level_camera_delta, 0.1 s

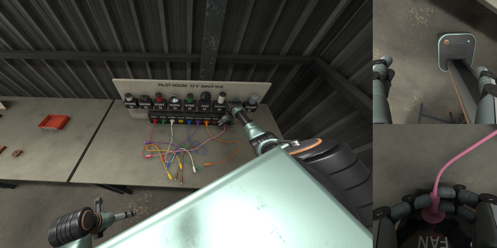R 285 767 549, -1 100 10, -100 0 -9, 6, tips 0 -13 128, 12 10 130, -12 10 130. L -302 667 -19, 1 100 0, 93 -1 36, 126, tips 0 75 145, 12 -74 147, -12 -74 147. Base. Head -26 53. Camera 799, 0 80 60, 100 0 0

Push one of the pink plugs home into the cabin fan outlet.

R501497512505500500494t500522483i500480487m500479487 L500500500500500500500 B500500500
